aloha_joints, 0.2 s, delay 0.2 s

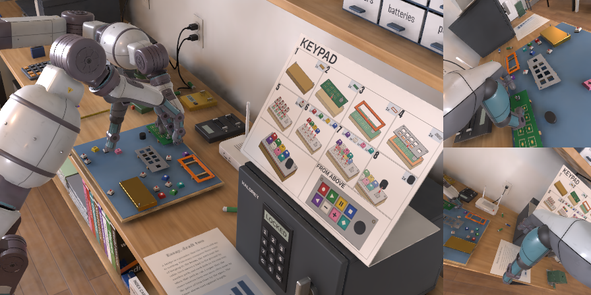R joints 12 78 68 122 88 -98 21, 498 -546 340, 0 0 -100, 100 0 0, 119, tips 21 -14 152, 30 130 154, 6 130 155. L joints 113 26 -80 103 79 -60 0, 688 -142 40, 0 1 -100, -26 97 1, 34, tips 23 -20 140, 23 -96 142, 8 -54 92. Torso joints 277. Camera 243 -1536 1018, 34 75 -57, 92 -40 1
[1.964, 0.455, -1.404, 1.796, 1.371, -1.039, 0.004, 0.29, 0.023, -0.020, 0.140, 0.023, -0.096, 0.142, 0.008, -0.054, 0.092, 0.208, 1.359, 1.192, 2.122, 1.543, -1.718, 0.358, 1.00, 0.021, -0.014, 0.152, 0.030, 0.130, 0.154, 0.006, 0.130, 0.155, 0.277]

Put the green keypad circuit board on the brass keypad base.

[1.963, 0.456, -1.400, 1.798, 1.372, -1.036, 0.004, 0.21, 0.024, -0.027, 0.133, 0.024, -0.088, 0.135, 0.008, -0.054, 0.093, 0.208, 1.360, 1.191, 2.122, 1.543, -1.718, 0.358, 1.00, 0.021, -0.014, 0.152, 0.030, 0.130, 0.154, 0.006, 0.130, 0.155, 0.277]
